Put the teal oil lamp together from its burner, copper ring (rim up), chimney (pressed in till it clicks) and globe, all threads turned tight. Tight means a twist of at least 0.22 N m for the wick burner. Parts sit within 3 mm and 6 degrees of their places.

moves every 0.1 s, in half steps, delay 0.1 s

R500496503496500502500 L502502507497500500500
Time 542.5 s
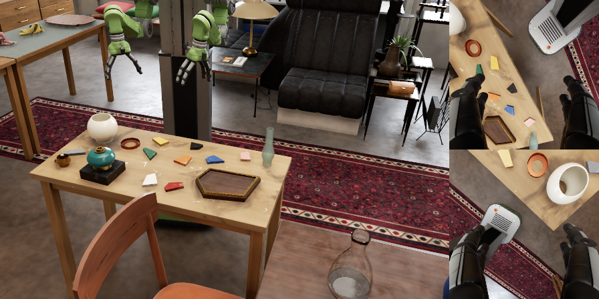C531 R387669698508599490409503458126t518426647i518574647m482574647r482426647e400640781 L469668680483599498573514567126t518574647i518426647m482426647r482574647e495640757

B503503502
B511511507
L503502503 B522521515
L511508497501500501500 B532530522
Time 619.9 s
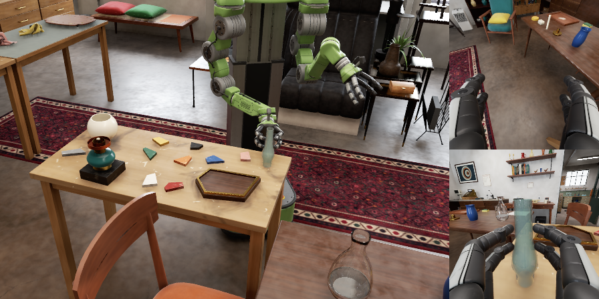C531 R547709610493500400400500507027t519477645i518521645m482524646r482474647e501697736 L648667637558557442429500430126t518574647i518426647m482426647r482574647e604681738

Rm500473489r500529488
Rr500529488
R503502506
R503494506
R503484506
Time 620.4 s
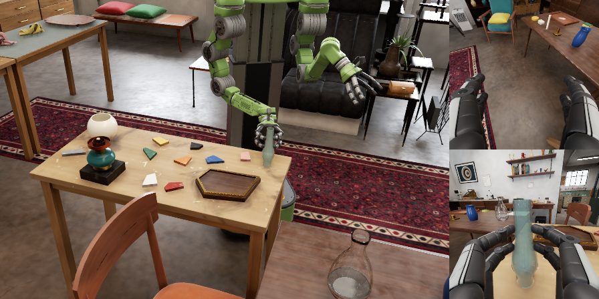C531 R547709610493500400400500507023t519479645i518519645m482523646r482475646e501697736 L648667637558557442429500430126t518574647i518426647m482426647r482574647e604681738

R503466506
R502456507
R503458506
R503472506
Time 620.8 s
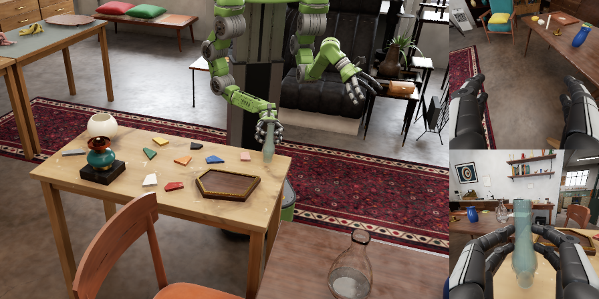C531 R547701610493500400400500507023t518479645i518519645m482523645r482475646e500695737 L648667637558557442429500430126t518574647i518426647m482426647r482574647e604681738

R502488504
R502498504
hold
hold
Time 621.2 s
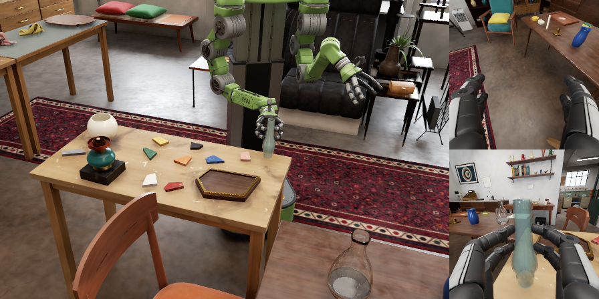C531 R547698610493500400400500507023t518479645i518519645m482523645r482475646e500695737 L648667637558557442429500430126t518574647i518426647m482426647r482574647e604681738

R490498502500502500500
R473494494500506500500
R448488483500512500500
R429482474503516500500
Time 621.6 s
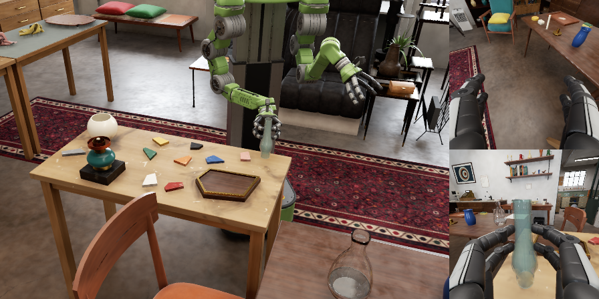C531 R541697608489500401401500511023t518479645i518519645m482523645r482475646e500694737 L648667637558557442429500430126t518574647i518426647m482426647r482574647e604681738

R416480470503518500500
R412478472503518500500
R408478471503520500500
R404476472503520500500
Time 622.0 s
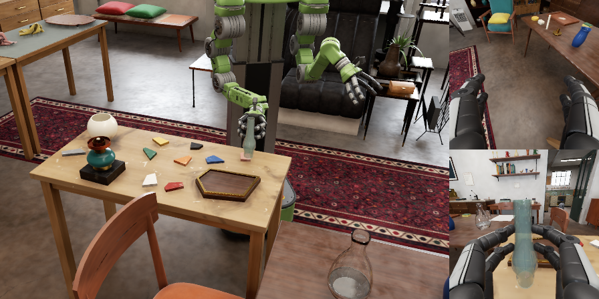C531 R521692600476503403403500524023t518479645i518519645m482523645r482475646e503692736 L648667637558557442429500430126t518574647i518426647m482426647r482574647e604681738

R402478474503520500500
R401478475503520500500
R401476475501522499500
R400478477503522497500
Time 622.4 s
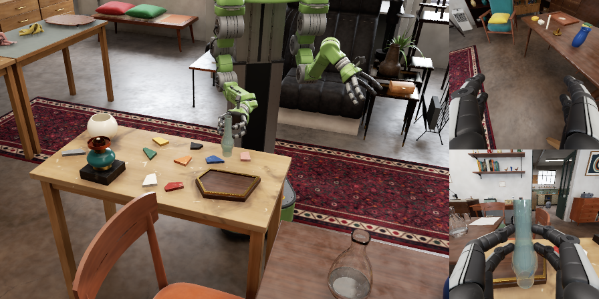C531 R500687593462505408408500538023t518479645i518519645m482523645r482475646e505691732 L648667637558557442429500430126t518574647i518426647m482426647r482574647e604681738

R397478480504520498500
R399478484503520500500
R399476484501522499500
R397478485503522497500
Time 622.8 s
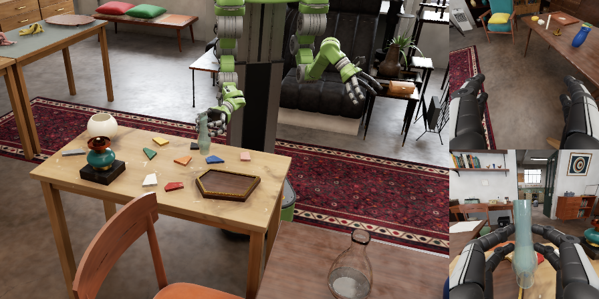C531 R480683589450507413413500550023t518479645i518519645m482523645r482475646e506689727 L648667637558557442429500430126t518574647i518426647m482426647r482574647e604681738

R396476490503520497500
R396478493504520498500
R396478493504520498500
R395478494503522497500
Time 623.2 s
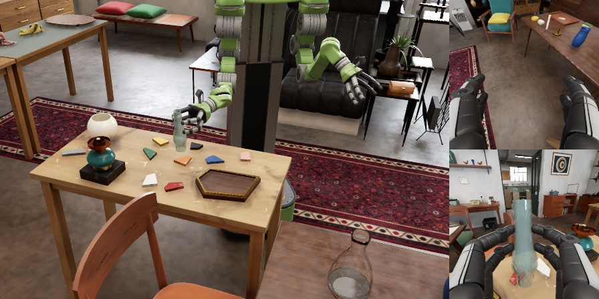C531 R458678585438510422421500562023t518479645i518519645m482523645r482475646e505686717 L648667637558557442429500430126t518574647i518426647m482426647r482574647e604681739

R395478497501522499500
R395478500501520499500
R395480502503520497500
R395478502503520497500
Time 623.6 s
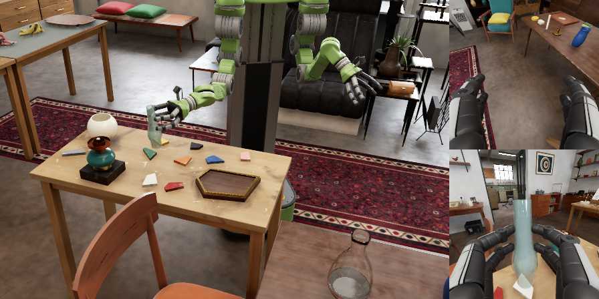C531 R431672584426512433433500574023t518479645i518519645m482523645r482475646e498681704 L648667637558557442429500430126t518574647i518426647m482426647r482574647e604681739

R395478505503520497500
R396478508503520497500
R396478511501520496500
R396478514501522496500
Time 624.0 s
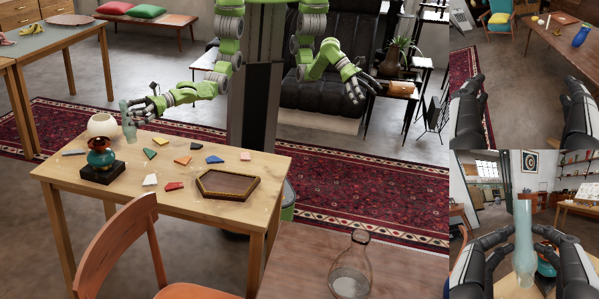C531 R408668584418514445444500583023t518479645i518519645m482523645r482475646e490675694 L648667637558557442429500430126t518574647i518426647m482426647r482574647e604681739

R397478515503522497500
R400478518503520497500
R414484517500516497500
R433494515500514497500
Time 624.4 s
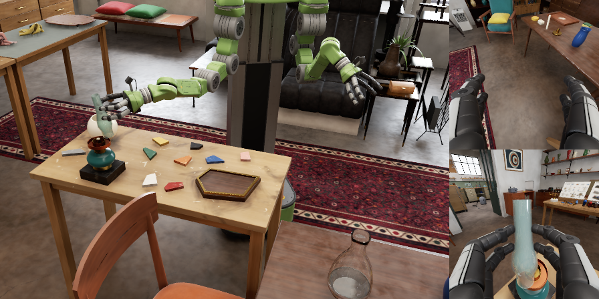C531 R389664586412516456456500590023t518479645i518519645m482523645r482475646e482670687 L648667637558557442429500430126t518574647i518426647m482426647r482574647e604681739

R458512511
R482524508501504499500
R496524507
R502508507
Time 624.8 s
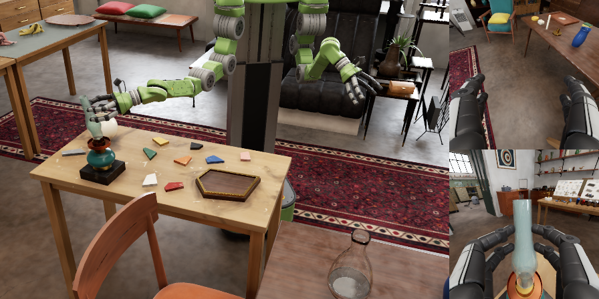C531 R380667587409518461461500592023t518479645i518519645m482523645r482475646e477667683 L648667637558557442429500430126t518574647i518426647m482426647r482574647e604681739

hold
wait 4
R502500507
hold
R502500507
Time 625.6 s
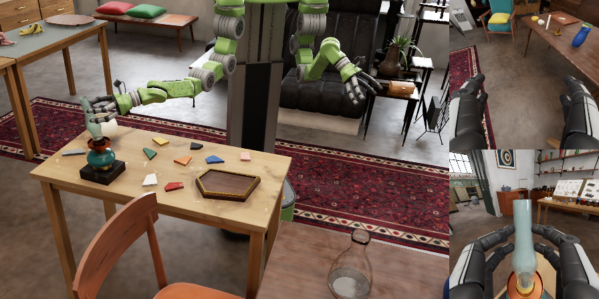C531 R381667587410518461461500592023t518479645i518519645m482523645r482475646e477667683 L648667637558557442429500430126t518574647i518426647m482426647r482574647e604681739

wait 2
R502504510499500499500
R502506510
R505510510
R505510510
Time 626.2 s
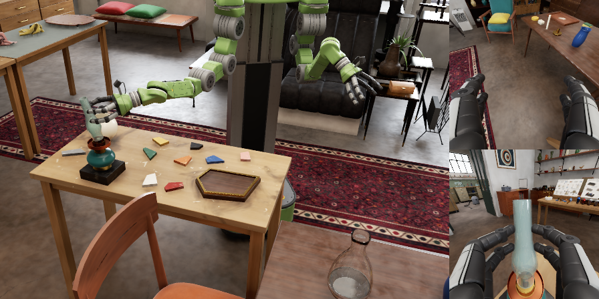C531 R381668587410518461460500592023t518479645i518519645m482523645r482475646e477668683 L648667637558557442429500430126t518574647i518426647m482426647r482574647e604681739

R503510508
R500508508
R499506507499500501500
R497502506497500503500
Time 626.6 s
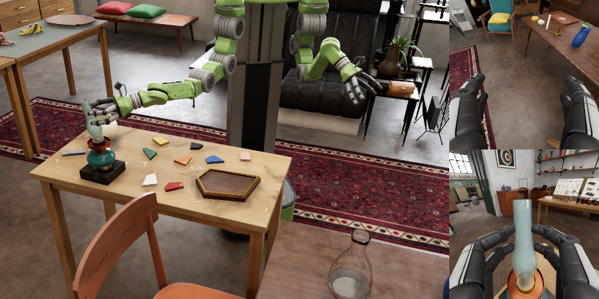C531 R381670587410518461460500592023t518479645i518519645m482523645r482475646e477668683 L648667637558557442429500430126t518574647i518426647m482426647r482574647e604681739

R505502510496500510500
R514506515492500517500
R521510516491500519500
R519508515491500519500
